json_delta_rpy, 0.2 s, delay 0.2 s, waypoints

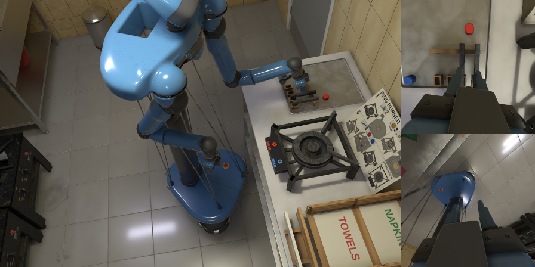R 195 -217 109, 0 0 -100, 0 -100 0, 44. L 494 385 120, 28 15 -95, 35 -94 -5, 31. Base. Camera 633 -944 1716, -30 47 -83, 92 37 -12

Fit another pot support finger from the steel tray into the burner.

{"right": {"position": {"x": 0.3, "y": 0.3, "z": -0.2}}, "left": {"position": {"x": -13.6, "y": 14.0, "z": -26.5}, "rotation": {"roll": -1.9, "pitch": -2.4, "yaw": 8.8}}, "base": {"forward": 0.3, "left": -0.4, "turn_left": 0.0}}
